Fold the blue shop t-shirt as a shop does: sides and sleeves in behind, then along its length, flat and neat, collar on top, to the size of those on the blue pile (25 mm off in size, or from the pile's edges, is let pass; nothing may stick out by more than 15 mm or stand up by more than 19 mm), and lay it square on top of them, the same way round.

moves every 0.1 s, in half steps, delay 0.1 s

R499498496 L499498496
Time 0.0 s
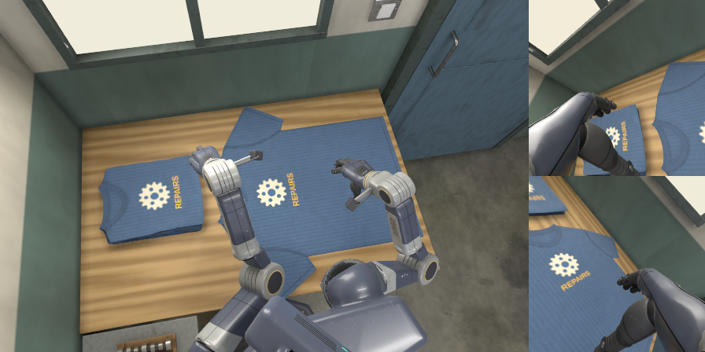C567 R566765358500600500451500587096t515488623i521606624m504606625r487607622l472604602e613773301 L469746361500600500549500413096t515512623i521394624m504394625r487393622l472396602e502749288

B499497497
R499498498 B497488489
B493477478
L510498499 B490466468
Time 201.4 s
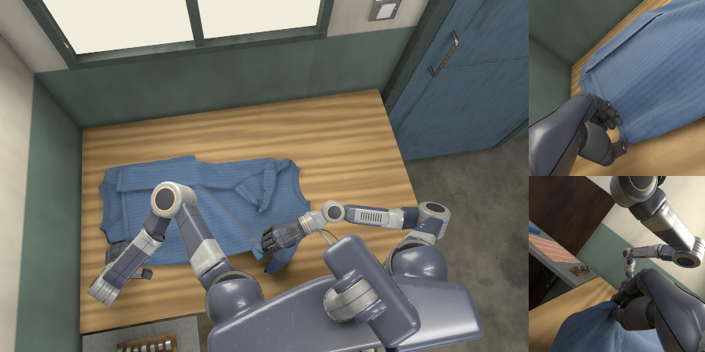C567 R508795314442577473430436468000t513544624i522554627m503546624r488547622l472548609e631777334 L398815312501600501517501401025t515471623i521431625m504430625r488428621l472426609e446733334

L502522499m500499500
L502514499
hold
L502500499
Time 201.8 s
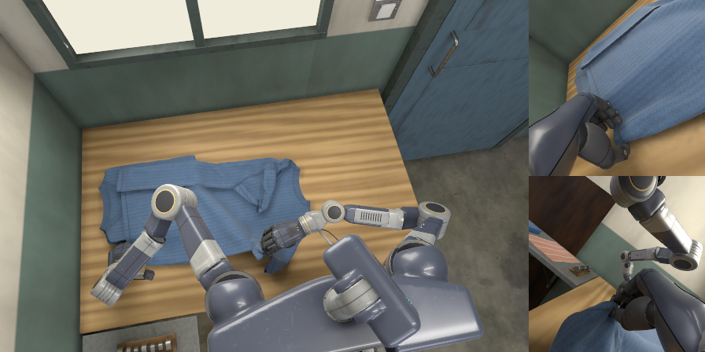C567 R508795314442577473430436468000t513544624i522554627m503546624r488547622l472548609e631777334 L398819312500600501517501401034t515478625i521429626m504428626r488428621l472426609e446737333

hold
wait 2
L501504498
L501510498
L501510498
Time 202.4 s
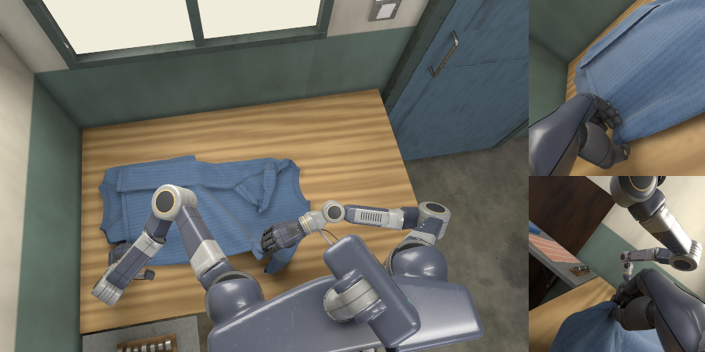C567 R508795314442577473430436468000t513544624i522554627m503546624r488547622l472548609e631777334 L398821312500600501517501401034t515478625i521429626m504428626r488428621l472426609e445738333

L500506500
L500504500
L501504498
L503504497
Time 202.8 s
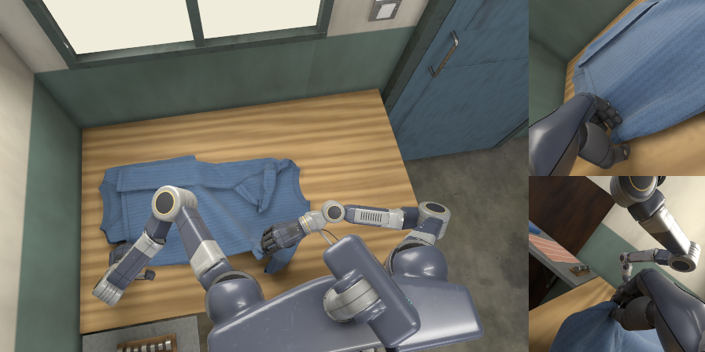C567 R508795314442577473430436468000t513544624i522554627m503546624r488547622l472548609e631777334 L398822312500600501517501401034t515478625i521429626m504428626r488428621l472426609e445739333

L502504499
L502504499
L501504498
L501506498
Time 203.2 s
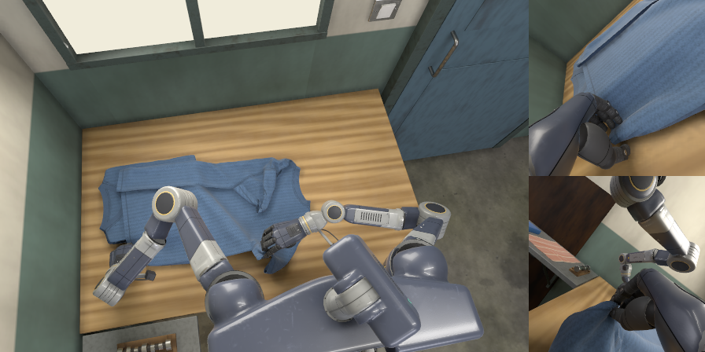C567 R508795314442577473430436468000t513544624i522554627m503546624r488547622l472548609e631777334 L398823312500600501517501401034t515478625i521429626m504429625r488428621l472426609e445739333

hold
L501504498
Li500499500
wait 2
Lt500494500i500504500m500504500r500504500l500505500
L501504498496498501500
Lt500494500i500505500m500504500r500504500l500505500
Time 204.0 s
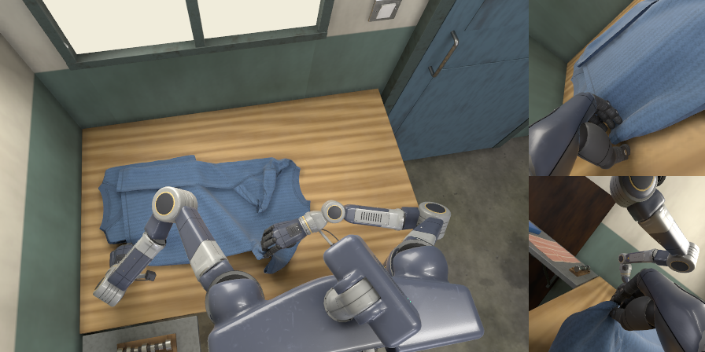C567 R508795314442577473430436468000t513544624i522554627m503546624r488547622l472548609e631777334 L398823312500600501517501401032t515477625i521430625m504430625r488429621l472427609e445740333

Lt500495500i500505500m500504500r500504500l500505500
L503504495498500499500t500495500i500505500m500504500r500504500l500506500
Lt500495500i500505500m500504501r500504500l500506500
L501506496t500495500i500505500m500504501r500504500l500506500
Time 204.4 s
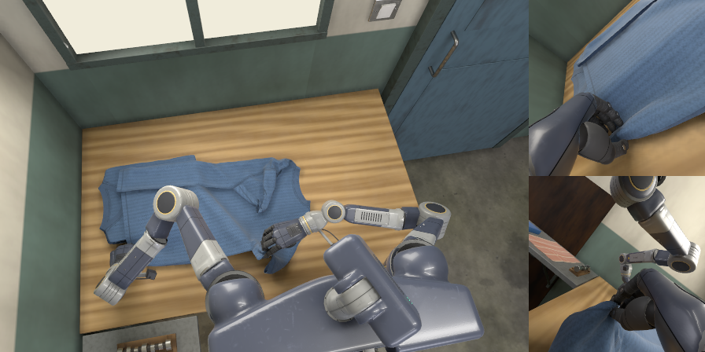C567 R508795314442577473430436468000t513544624i522554627m503546624r488547622l472548609e631777334 L398823313500600500517500402020t515469625i521434625m504435625r488434621l472434610e446739333

Lt500495500i500505500m500505500r500504500l500506500
Lt500495500i500506500m500505500r500504500l500506500
L503506495t500495500i500506500m500505500r500504500l501506500
Lt500495500i500506500m500505500r500504500l501506500
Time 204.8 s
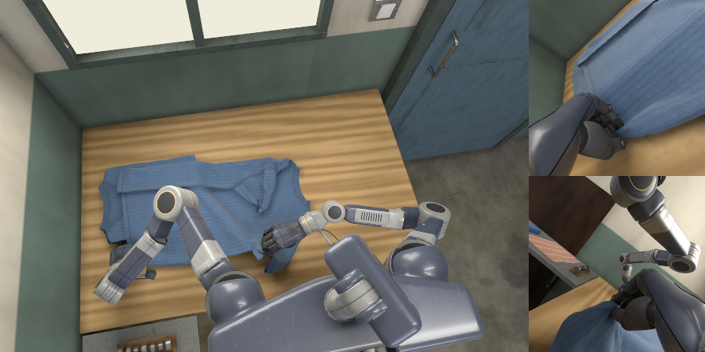C567 R508795314442577473430436468000t513544624i522554627m503546624r488547622l472548609e631777334 L398823313500600500517500402009t515464625i521439626m504440625r488439621l472442610e446740333

Lt500494499i500507499m500505500r500504500l500506500
Lt500492499i500502499m500505500r500504500l500506500
L503506495t500493499m500506499r500504500
Lt501492498i500505499m500502499r500507500l501500499
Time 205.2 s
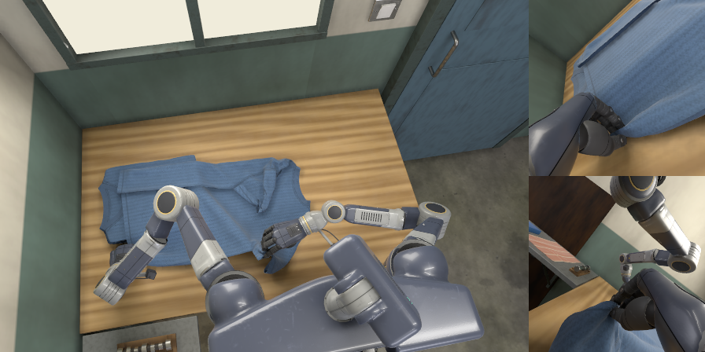C567 R508795314442577473430436468000t513544624i522554627m503546624r488547622l472548609e631777334 L398823313500600500517500402003t514462626i521443626m504444626r488444621l472449610e446739334

Lt503478491i499514496m500506497r500506500
Lt505465482i498521492m501510495l500499500
L501506496t506460478i498523490m501512494r500502500
Lt506461478
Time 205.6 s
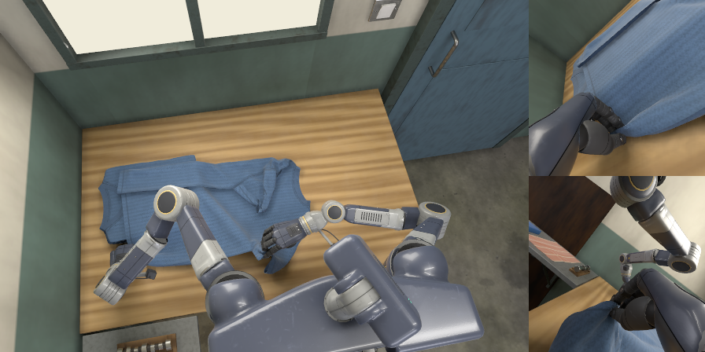C567 R508795314442577473430436468000t513544624i522554627m503546624r488547622l472548609e631777334 L398823313500600500517500402001t514460625i519444626m504445626r488451621l473450609e446739334

Li503522490
hold
hold
hold
hold
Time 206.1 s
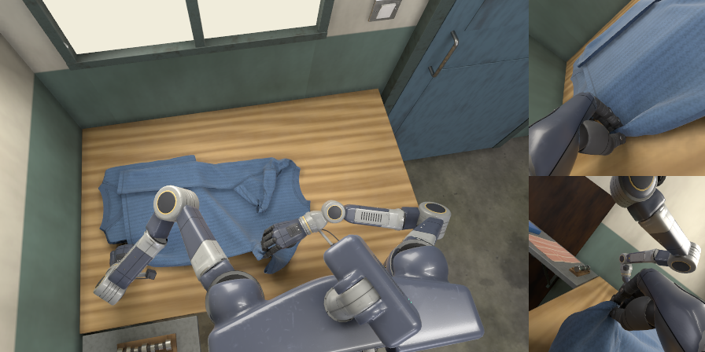C567 R508795314442577473430436468000t513544624i522554627m503546624r488547622l472548609e631777334 L398823312500600500517500402000t514460625i519445626m504444626r488452622l472450609e446740334

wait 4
R500498500 L501504496
R500496500 L499502496
R501494502500502500500 L497498497
R499492504 L497494497
R500490506 L495490497
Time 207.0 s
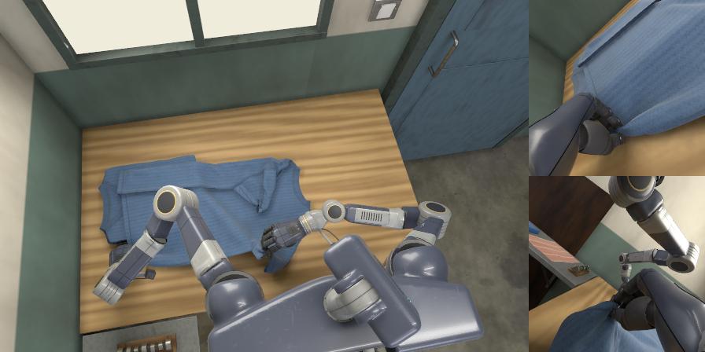C567 R508794315442577473430436468000t513544624i522554627m503546624r488547622l472548609e631777335 L398822312500600499517499402000t514460625i519445626m504444626r488452622l472450609e446739334

R500488508502502499500 L495484497
R501486510502504499500 L493480498
R500484515500504500500 L491478498
R500482516499504498500 L490476501
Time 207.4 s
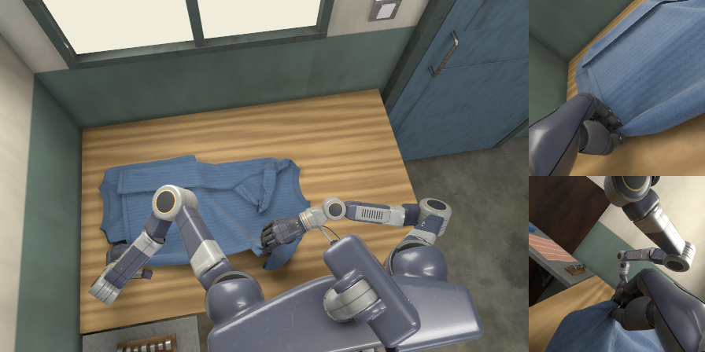C567 R507791317441577475429436469000t513544624i522554627m503546624r488547622l472548609e631775336 L396819312500600499517499402000t514460625i519445626m504444626r488452622l472450609e446738333

R499480521501504498500 L490474501
R498480525501504498500e499478519 L490474503e496482499
R497480530499506498500e498478517 L488472503e496480499
R498480532500506500500e498480515 L486472504e498484499
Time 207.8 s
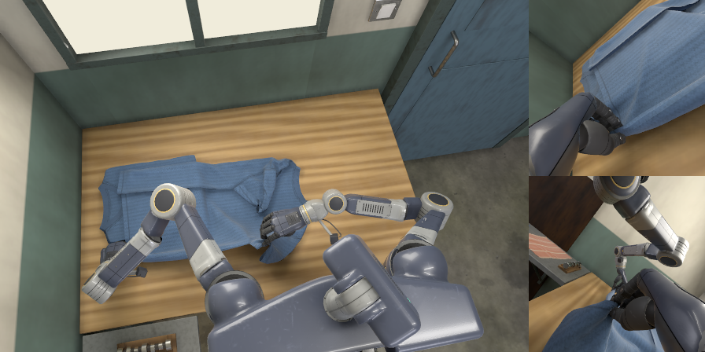C567 R507787323442578477427438471000t513544624i522554627m503546624r488547622l472548609e631771340 L394814313500600499517499402000t514460625i519445626m504444626r488452622l472450609e445735333

R496482532501506498500e496484516 L489472505e500486500
R496484534503508495500e494480518 L488470509
R495484538503508495500e495472520 L487470514
R496484540503508495500 L489470520
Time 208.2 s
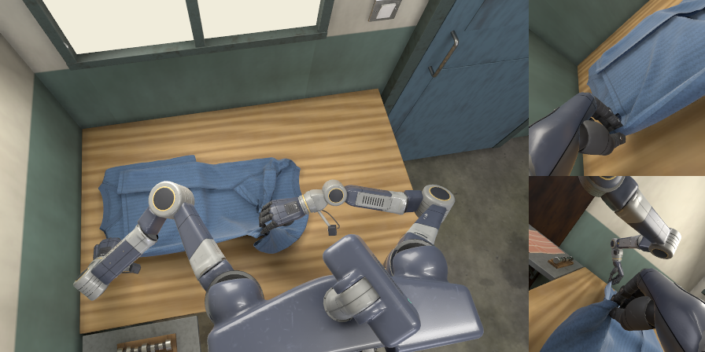C567 R505784331443580481424440475000t513544624i522554627m503546624r488547622l472548609e630766343 L391808315500600499517499402000t514460625i519445626m504444626r488452622l472450609e445732333

R495484543500510494500 L488472524
R495486545500510494500 L486474526
R496488547503510495500 L487476528
R496490547503508495500e492472519 L489482530
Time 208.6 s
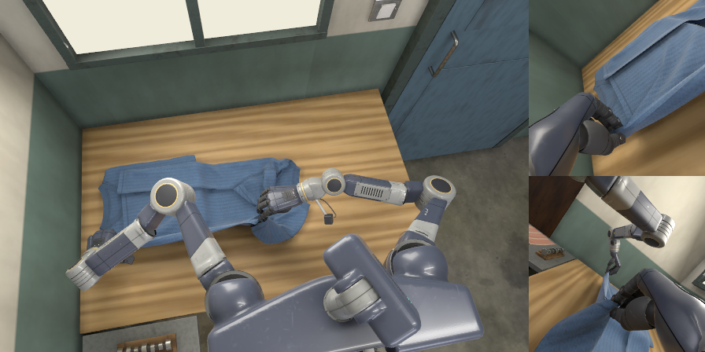C567 R504781341446583485420444480000t513544624i522554627m503546624r488547622l472548609e628760348 L387802320500600499517499402000t514460625i519445626m504444626r488452622l472450609e446729334

R495494545502508493500e489470520 L491488529
R494500547502510491500e488472518 L492494527
R494506547502512491500 L492498525
R496514547501512489500 L492502527
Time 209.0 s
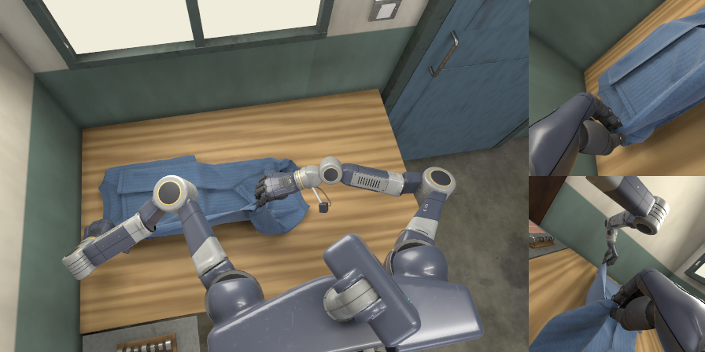C567 R502781352450586490415449485000t513544624i522554627m503546624r488547622l472548609e626754352 L385800327500600499517499402000t514460625i519445626m504444626r488452622l472450609e448727335

R496520547501512489500t507535480 L495504528e505500503
R494524547503510489500 L494504526
R494528547503510489500 L494504524
R495530545501512489500e477484514 L496506524
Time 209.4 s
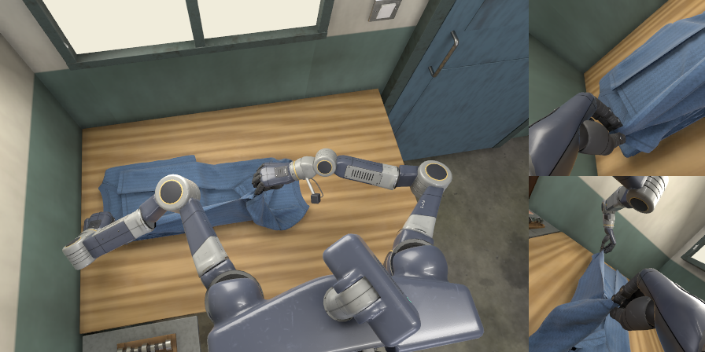C567 R501786363457590495410456491000t513544624i522554627m503546624r488547622l472548609e622749355 L383801333500600499517499402000t514460625i519445626m504444626r488452622l472450609e449727336

R495530543501512489500e477482514 L497506521
R495530543501512489500e475482515 L499506519
R496534540501512489500 L498508517
R495536538501510489500 L498510515
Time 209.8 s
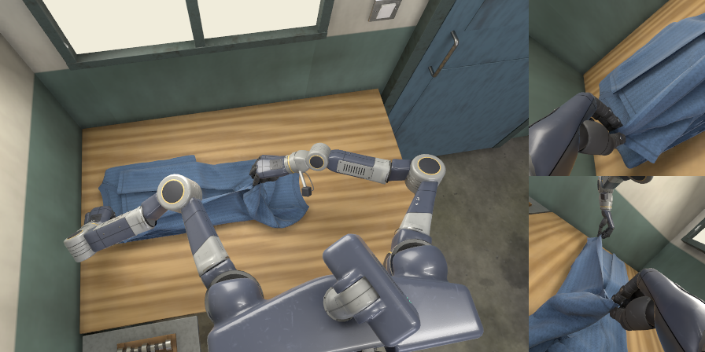C567 R499794374465594499406465500000t513544624i522554627m503546624r488547622l472548609e616745359 L382803339500600499517499402000t514460625i519445626m504444626r488452622l472450609e451729337

R495538536501510489500 L497512513
R496538532499510490500 L499514513
R497538530500510492500 L501514510
R498536525500510492500 L500512506
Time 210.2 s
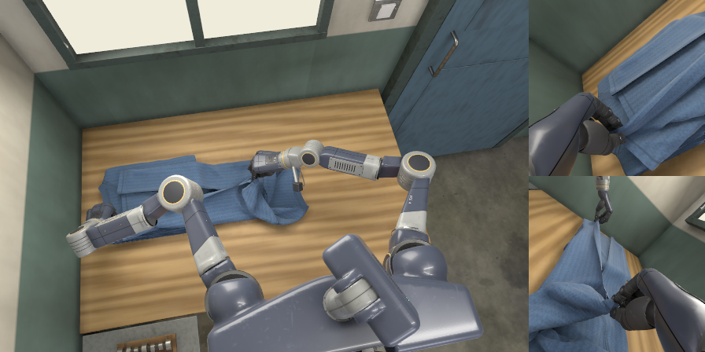C567 R498802381472596501404472506000t513544624i522554627m503546624r488547622l472548609e611745360 L382806342500600499517499402000t514460625i519445626m504444626r488452622l472450609e451731337

R499532521500508492500e475496507 L500510506e495502497
R501526518500506494500e479496506 L499510504
R500522515501504496500 L501508502
R501520510501504496500 L500506500
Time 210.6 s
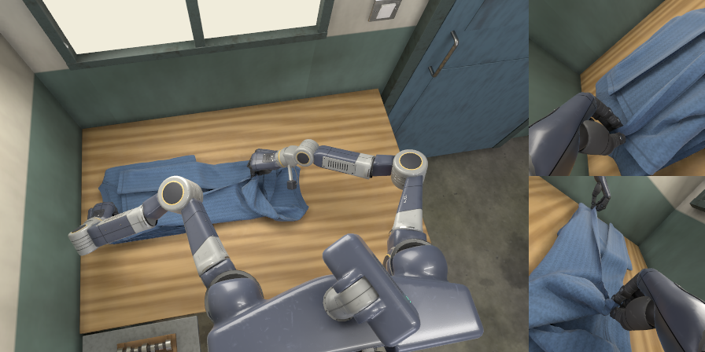C567 R497809386477597502403477512000t513544624i522554627m503546624r488547622l472548609e607745362 L382809343500600499517499402000t514459625i519445626m504444626r488452622l472450609e450732337

R500516508501504496500 L501504502
R502508506 L502504499
R503504503
hold
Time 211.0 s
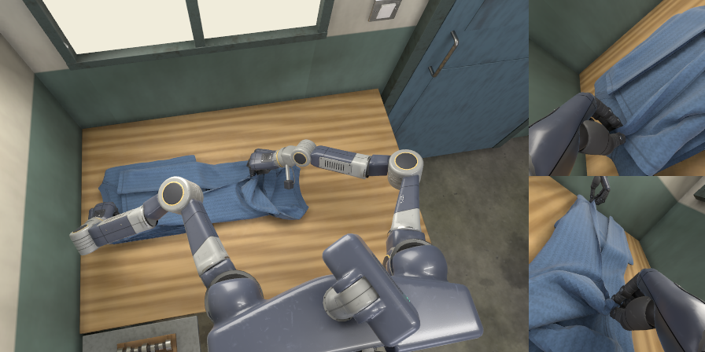C567 R497812388479598503403479514000t513544623i522555627m503546624r488547622l472548609e604746362 L381810344500600499517499402000t514459625i519444626m504444626r488452622l472450609e450733337

R502500499
hold
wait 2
R503496497
R503494495 L501494498
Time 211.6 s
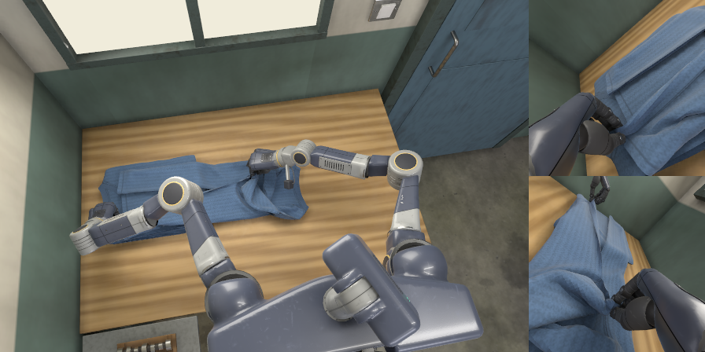C567 R497812388479598503403479514000t513544624i522555627m503546624r488547622l472548609e604747362 L382810343500600499517499402000t514459625i519444626m504444626r488452622l472450609e450733337

R502490491501498502500 L503492495
R501488489 L502490491
R500484485501496504500 L501486489
R499480482501494504500 L503484487
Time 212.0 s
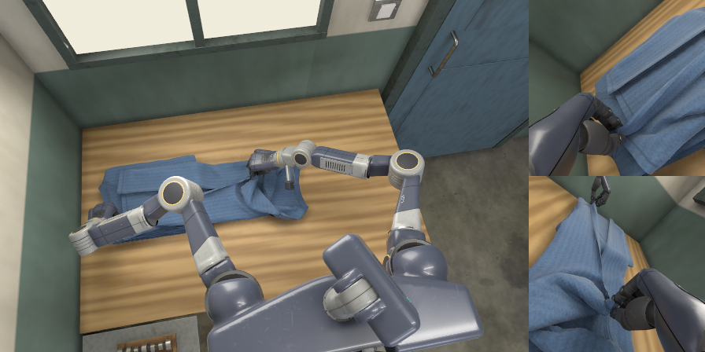C567 R497811387478598503403478512000t513544624i522554627m503546624r488547622l472548609e605746362 L382809343500600499517499402000t514459625i519444626m504444626r488452622l472450609e450732337

R498478476499492504500 L505482486
R499476471500492506500 L504478484
R500474467500490506500 L505478480
R499470463502490506500e512498497 L507478478
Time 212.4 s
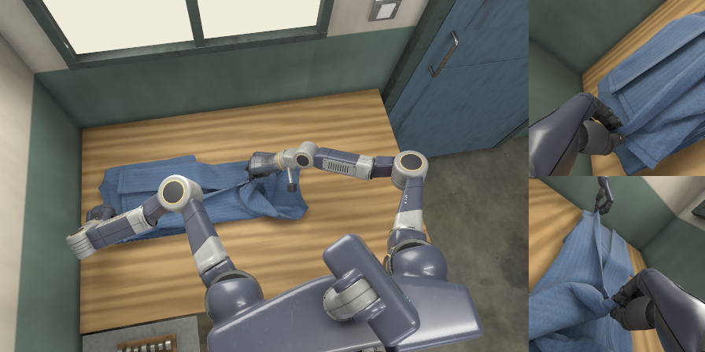C567 R496806381474597501404474507000t513544624i522554627m503546624r488547622l472548609e607746361 L382805340500600499517499402000t514459625i519445626m504444626r488452622l472450609e451731337

R497470457502488508500e512498497 L506480474
R498470453500488508500e512502497 L507482471
R500474451498488509500e513510495 L507486471e493490496
R499476449498486509500e513512495 L507490471e491490496
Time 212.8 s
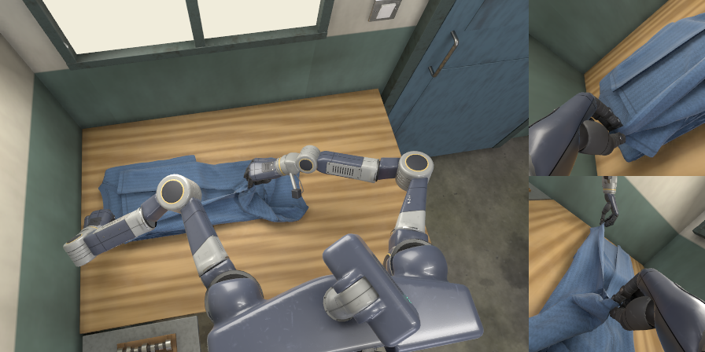C567 R495799372469595499405469498000t513544624i522554627m503546624r488547622l472548609e610746361 L383801334500600499517499402000t514459625i519445626m504444626r488452622l472450609e450729336

R498478445500484508500 L508496467
R499480442500484508500 L509500465
R501480440498486509500 L509500463
R502482437498484509500e509514494 L511500462
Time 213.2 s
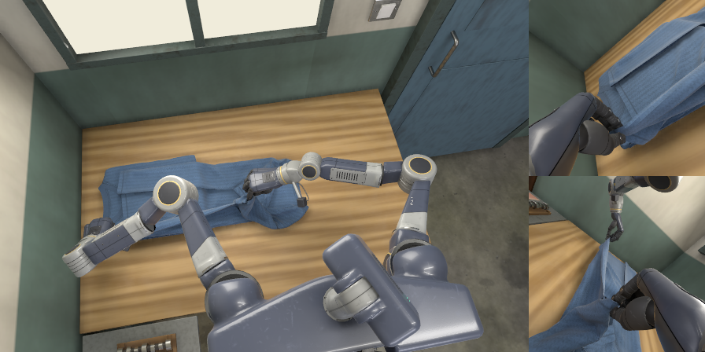C567 R494795360463593495408463487000t513544624i522554627m503546624r488547622l472548609e613748359 L385801327500600499517499402000t514459625i519445626m504444626r488452622l472450609e448727335

R504484435498484507500 L511502462
R504486435498484507500 L509504463
R502490437498484509500 L509504463e485500489
R503496439498484509500 L510504466
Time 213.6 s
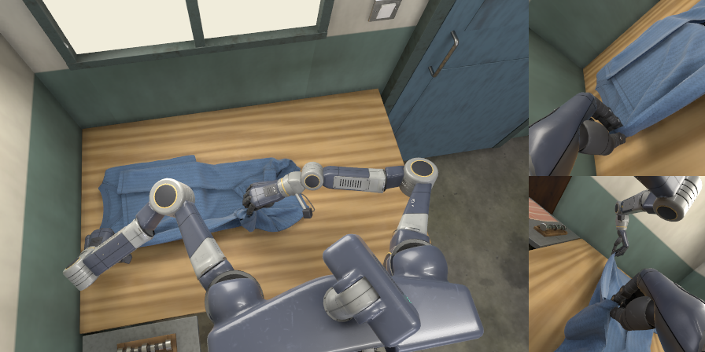C567 R494792346458590489413457477000t513544624i522554627m503546624r488547622l472548609e615751358 L386802319500600499517499402000t514459625i519445626m504444626r488452622l472450609e446729334

R503502439497486505500e498518494 L510506468
R501506442499486502500e491514496 L508510469
R501516440499486502500e490522494 L509516471
R501522440499486504500e492530492 L509520471
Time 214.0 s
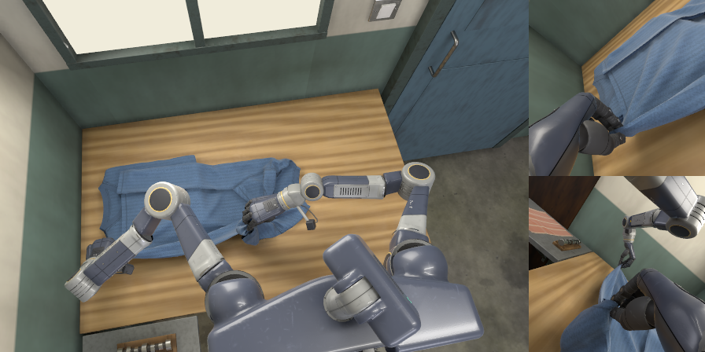C567 R494793333457589483417454468000t513544624i522554627m503546624r488547622l472548609e614755357 L388804312500600499517499401000t514459625i519445626m504444626r488452622l472450609e443729332

R502526444497488505500e491532490 L509522471
R505530447497488503500 L508524475
R504530451499486502500 L508522481
R503530454499486502500 L507520486
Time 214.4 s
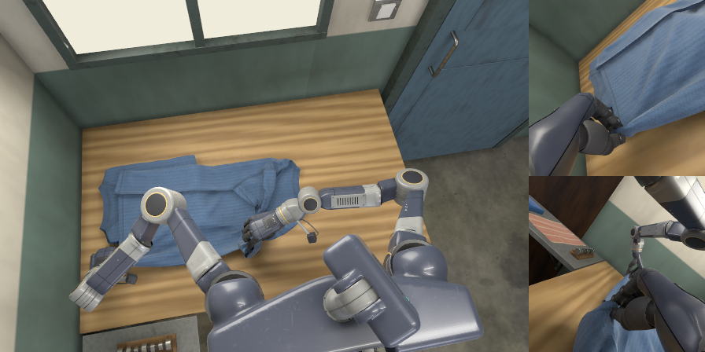C567 R495799321456587478422451461000t513544624i522554627m503546624r488547622l472548609e613762355 L390809307500600499517499402000t514459625i519445626m504444626r488452622l472450609e440733330

R504530460500490500500 L504518493
R503528464502492499500 L503516497
R504528466502494499500 L504514499
R505528470501494498500e491510496 L502514499
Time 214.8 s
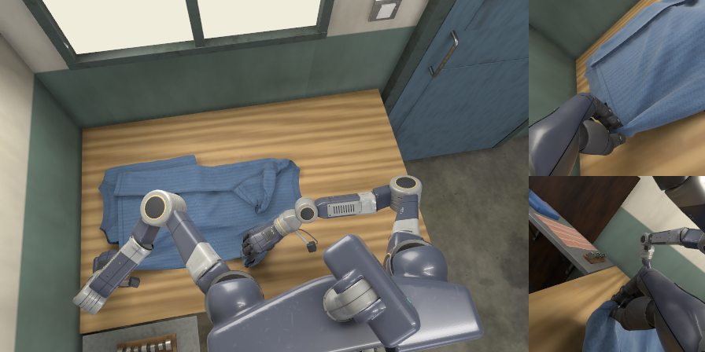C567 R495805312458587475425451455000t513544624i522554627m503546624r488547622l472548609e610768352 L390814306500600499517499402000t514459625i519445626m504444626r488452622l472450609e439736329

R504526474e489508499 L502512501
R502526477500496500500e491510496 L502510501
R501524481500496500500e492512494 L501508504
R502520485501496498500e492512494 L502506506
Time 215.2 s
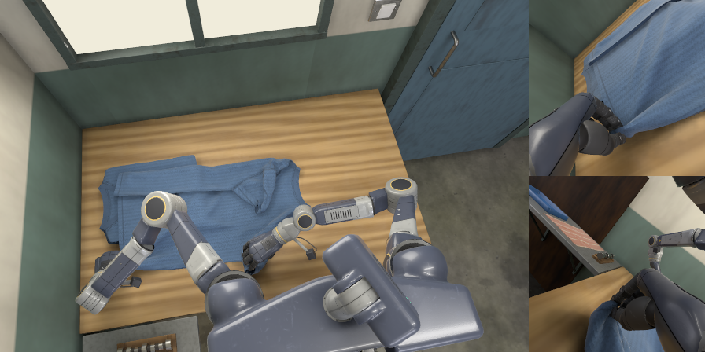C567 R495812307460588473427452452000t513544624i522554627m503546624r488547622l472548609e608771351 L390817306500600499517499402000t514459625i519445626m504444626r488452622l472450609e439737329

R503516487e495512495 L501506504
R504514491502498499500e497508497 L501504504
R502512493e497506497 L501502504
R502510493500498500500e497506497 L503502503
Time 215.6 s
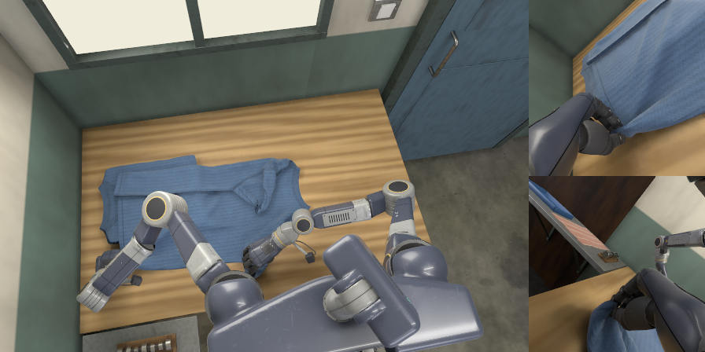C567 R495815305461588474427453450000t513544624i522554627m503546624r488547622l472548609e607773350 L390818307500600499517499402000t514459625i519445626m504444626r488452622l472450609e440738329

R503506495
R503502497500498500500 L502500499
R501500498 L500498500
hold
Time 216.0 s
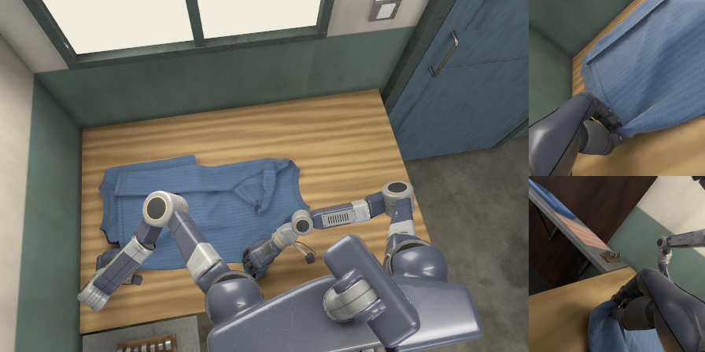C567 R495817304462588473428453449000t513544624i522554627m503546624r488547622l472548609e607774350 L390819308500600499517499402000t514459625i519445626m504444626r488452622l472450609e440738329

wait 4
R504500499
hold
hold
hold
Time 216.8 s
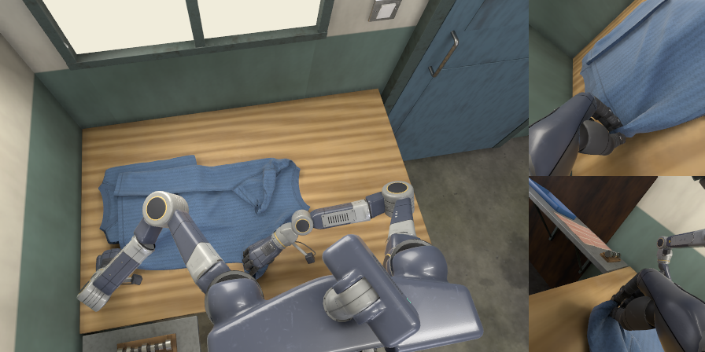C567 R496817304461588473428453449000t513544624i522554627m503546624r488547622l472548609e607774350 L390819308500600499517499402000t514459625i519445626m504444626r488452622l472450609e440738329

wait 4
R504498499t507534481i497475488m502493496l500501501 Lt506463479
R504496499t505519490i498487494m501502499r500504500l498508502 L502498499t504477489i501510495m500503497r499492501l499493501
R504496499t503492500i499508499m500518502r497524503l498520502 L502496501t502505498i502491499m500489499r499480501l498481501
R504496499t503474501i499519500m501527502r498526500l500526500 Lt501523501i502484500m500483500r499476501l500473500
R504496499t503471502i499521499m501525503r500521500 Lt501527501i501480500m501485500r501478500l501480499
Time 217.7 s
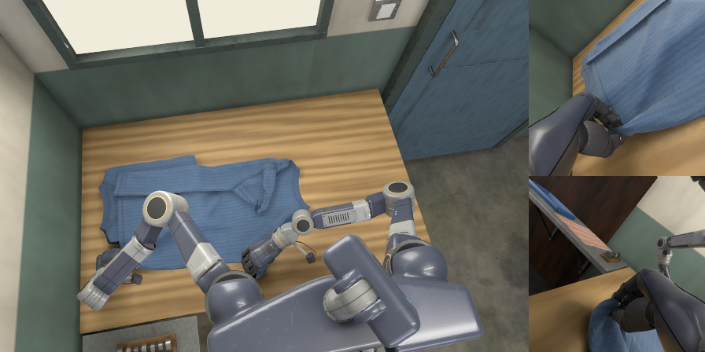C567 R496816304461588473428453449009t515537623i521562626m503562625r486566624l470567611e607773350 L390818308500600499517499402013t515464624i521437625m504435625r486434623l471432611e440738330

Rt501477501i500517499m501515500r502507498l502509499 L502496499i500484500m500487500r501488499
R504498499t500491500i500507499r502505499l501506499 Lt500507499i500493500m500494500l501496499
R504496499t500498500i500501500
R504496499i500499500 L502498499
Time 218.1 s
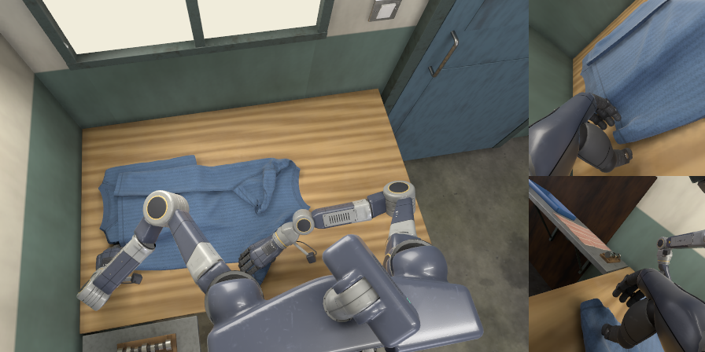C567 R496816304461588473428453449046t515516624i521578625m504576625r488575622l472578610e608773350 L390818308500600499517499402046t515484624i521422625m504423625r487423622l472422609e440738330

R504496499 L502496499
Rr500501500
R503496497 L502496499
R503496497
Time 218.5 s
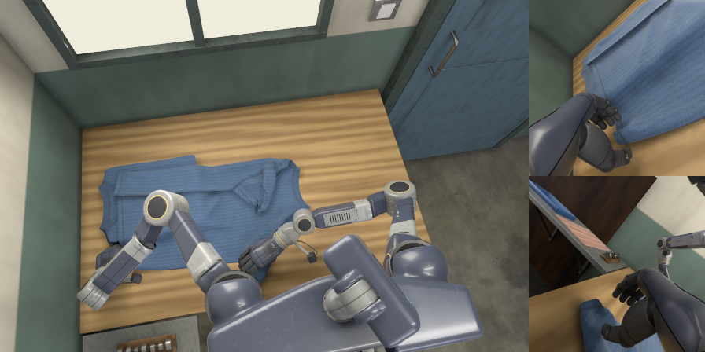C567 R497815304462588473428453449045t515516625i521577625m504577625r488577622l472580609e608773350 L390818309500600499517499402046t515483624i521423626m504423625r487422622l473421609e441738330

R504496499 L500496500
R504492499 L500494500
R504486499502502499500 L502488499
R506478500501502498500 L504478499
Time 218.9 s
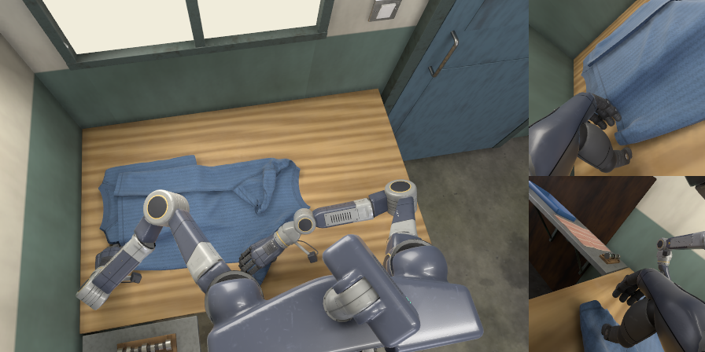C567 R497814304461588473427453450045t515516625i521577625m504577625r488577622l472580609e609772350 L390817309500600499517499402046t515483624i521423626m504423625r487422622l473421609e441738330

R511468501501502496500 L504470499e503482503
R514456505503504495500 L506460500e506472507
R514450507505506495500e502430532 L507452502e510470508
R521454509505508495500e507426527 L510450506500504500500e513474509
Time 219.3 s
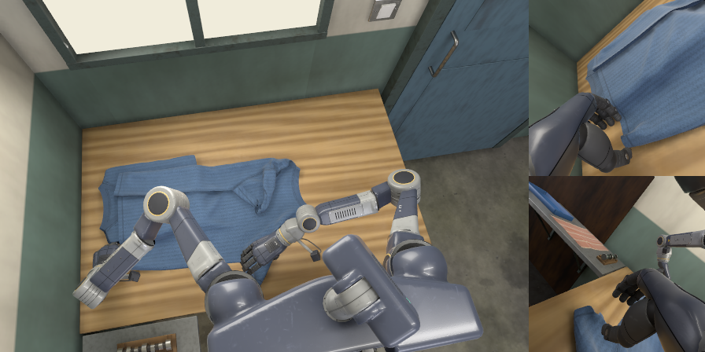C567 R499806305464590476425457451045t515516625i521577625m504577625r488577622l472580609e609764355 L391810309500600499517499402046t515483624i521423626m504423625r487422622l473421609e442734331

R526462512504508493500e513430519 L512450507500506500500e513474509
R529472515502510491500e518436512 L517452508500508500500e516476506
R531476517502514493500e522436507 L520454511500510500500
R536480520504514493500 L524456514500512500500
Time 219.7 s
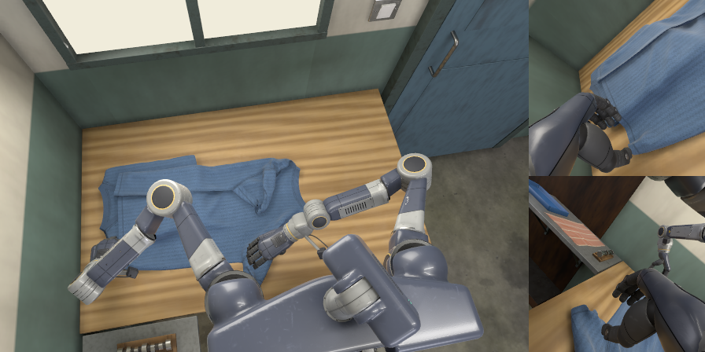C567 R505799309468593481419462456045t515516625i521577625m504577625r488577622l472580609e611748360 L393799311500600499512499401046t515483624i521423626m504423625r487422622l473421609e445728333

R539482523504514491500 L529456517500512500500
R542482528504514491500 L534458518500510500500
R545484530504514491500 L539460523501512498500
R550486533504514491500 L544462526501512498500e541466516
